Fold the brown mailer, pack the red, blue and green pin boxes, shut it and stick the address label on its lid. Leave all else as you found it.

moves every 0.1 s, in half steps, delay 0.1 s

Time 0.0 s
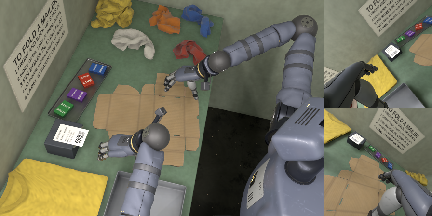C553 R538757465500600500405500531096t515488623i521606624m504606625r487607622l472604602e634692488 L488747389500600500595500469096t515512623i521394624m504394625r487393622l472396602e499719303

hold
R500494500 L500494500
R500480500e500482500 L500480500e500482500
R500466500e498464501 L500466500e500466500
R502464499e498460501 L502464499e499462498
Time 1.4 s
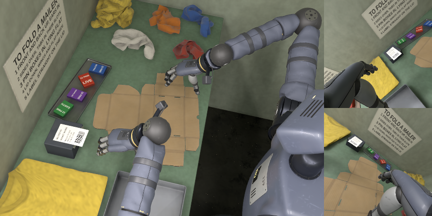C553 R538750465500600500405500531096t515488623i521606624m504606625r487607622l472604602e634685488 L488739389500600500595500469096t515512623i521394624m504394625r487393622l472396602e499712303

B499500522
R499498496 L499500496 B498500530
B498500538
B497500545
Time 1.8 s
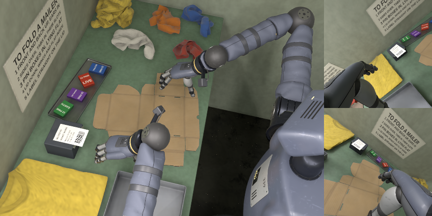C553 R531750460500600500403500526096t515488623i521606624m504606625r487607622l472604602e627684489 L487739381500600500597500474096t515512623i521394624m504394625r487393622l472396602e503711296

R499500498 B497500552
B497500558
L500498497 B496500564
B496500569
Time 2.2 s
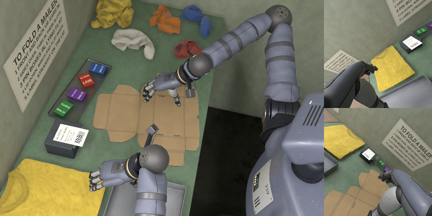C553 R517750445500600500401500510096t515488623i521606624m504606625r487607622l472604602e606684488 L485739360500600500599500490096t515512623i521394624m504394625r487393622l472396602e514712279

B496500573
L502500499 B496500577
R499500498 B495500580
B495500581
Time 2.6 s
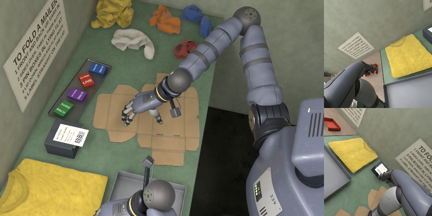C553 R501750420500600500401500488096t515488623i521606624m504606625r487607622l472604602e579684482 L488739331500600500599500512096t515512623i521394624m504394625r487393622l472396602e535711258

B495500582
B495500582
B495500582
B496500580
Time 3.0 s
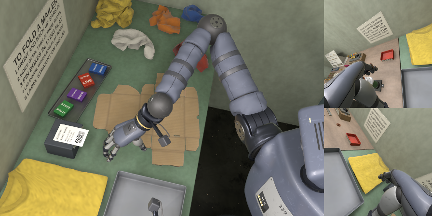C553 R490750389500600500407500464096t515488623i521606624m504606625r487607622l472604602e550684468 L500739299500600500593500536096t515512623i521394624m504394625r487393622l472396602e563712240

B496500577
B495500573
B495500569
R502498503 B496500564
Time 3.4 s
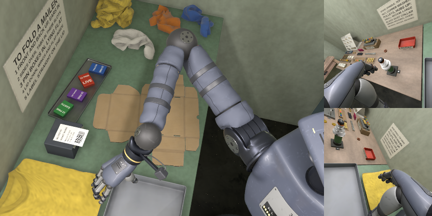C553 R487750358500600500418500443096t515488623i521606624m504606625r487607622l472604602e527684449 L518739273500600500582500557096t515512623i521394624m504394625r487393622l472396602e593712231

B497500558
B497500552
B497500545
B498500537
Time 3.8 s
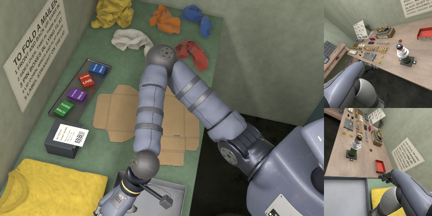C553 R490750335500600500429500429096t515488623i521606624m504606625r487607622l472604602e512684431 L535739257500600500571500571096t515512623i521394624m504394625r487393622l472396602e617712228

L500498503 B498500529
R500500503 B499500521
B499500512
R500500503 L498500501 B499500504
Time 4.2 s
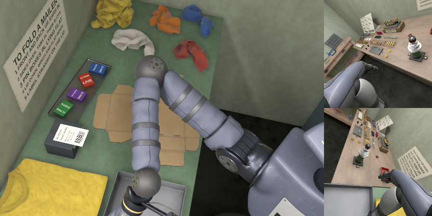C553 R493749323500600500436500423096t515488623i521606624m504606625r487607622l472604602e506684421 L545739249500600500564500577096t515512623i521394624m504394625r487393622l472396602e629711229

B493500500
B482500500
R502498503 B470500500
B459500501
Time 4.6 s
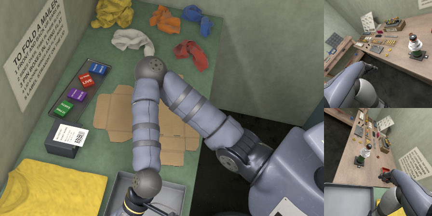C553 R494750324500600501437501423096t515488623i521606624m504606625r487607622l472604602e508684424 L547740251500600501563499577096t515512623i521394624m504394625r487393622l472396602e632711231

B450500501
B444500501
B439500501
B436500501
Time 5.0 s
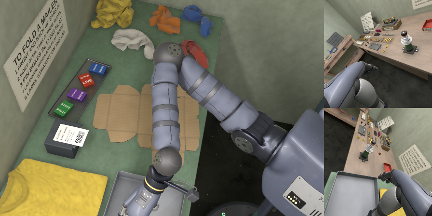C553 R508750341500600500437500423096t515488623i521606624m504606625r487607622l472604602e521684440 L561739268500600500563500577096t515512623i521394624m504394625r487393622l472396602e645711247

B436500501
L501498502 B438500500
R500500500 B442500500
B448500500
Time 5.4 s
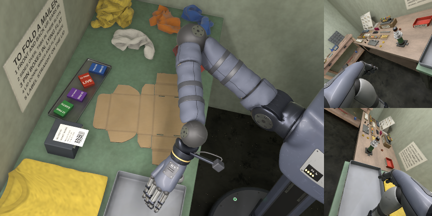C553 R526749363500600500437500423096t515488623i521606624m504606625r487607622l472604602e539684461 L579739289500600500563500577096t515512623i521394624m504394625r487393622l472396602e663711269

B457500500
B467500500
B479500500
B490500499
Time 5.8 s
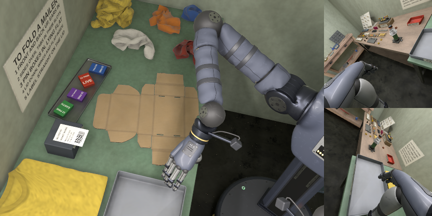C553 R539749379500600500437500423096t515488623i521606624m504606625r487607622l472604602e552685478 L592739306500600500563500577096t515512623i521394624m504394625r487393622l472396602e676711286

B498500496
B501500489
B501500481
B500500472
